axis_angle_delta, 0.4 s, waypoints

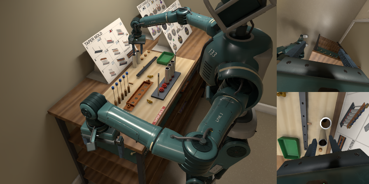R 562 -450 960, 0 0 -100, 100 9 0, 41. L 451 449 1108, 0 0 -100, 100 -8 0, 110. Base. Camera 202 853 1742, 21 -73 -65, -97 -23 -5

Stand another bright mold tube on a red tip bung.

right position: 0.0 0.0 -0.4; rotation: 0.72 -0.65 0.25 0.2; gripper: 1.5
left position: 0.0 0.0 0.0; rotation: 0.47 -0.02 -0.88 0.4
base: 0.0 0.0 0.0
